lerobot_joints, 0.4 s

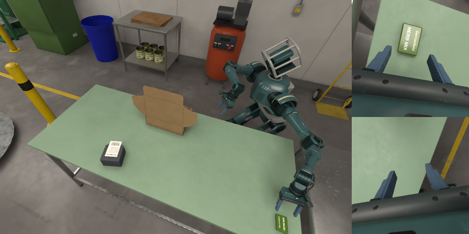R joints 110 -11 -88 69 -92 92 -100, 473 142 969, 37 0 -93, 0 -100 0, 61. L joints 96 90 -84 55 70 -74 27, 345 816 894, 23 42 -88, 88 -47 0, 76. Torso joints 248. Base. Camera 962 960 1857, -13 -66 -74, -99 17 2
{"right_j1.pos": 110.2, "right_j2.pos": -11.2, "right_j3.pos": -87.8, "right_j4.pos": 68.8, "right_j5.pos": -92.5, "right_j6.pos": 91.8, "right_j7.pos": -100.0, "right_grip.pos": 56, "left_j1.pos": 96.1, "left_j2.pos": 90.0, "left_j3.pos": -83.9, "left_j4.pos": 54.8, "left_j5.pos": 70.4, "left_j6.pos": -74.0, "left_j7.pos": 26.9, "left_grip.pos": 69, "t1.pos": 248.1, "forward.pos": 0.0, "left.pos": 0.0, "turn_left.pos": 0.0}

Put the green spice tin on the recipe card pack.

{"right_j1.pos": 110.2, "right_j2.pos": -11.2, "right_j3.pos": -87.8, "right_j4.pos": 68.7, "right_j5.pos": -92.4, "right_j6.pos": 91.9, "right_j7.pos": -100.0, "right_grip.pos": 56, "left_j1.pos": 95.4, "left_j2.pos": 89.6, "left_j3.pos": -84.6, "left_j4.pos": 53.9, "left_j5.pos": 70.9, "left_j6.pos": -72.2, "left_j7.pos": 26.9, "left_grip.pos": 65, "t1.pos": 248.1, "forward.pos": 0.0, "left.pos": -0.1, "turn_left.pos": 0.0}
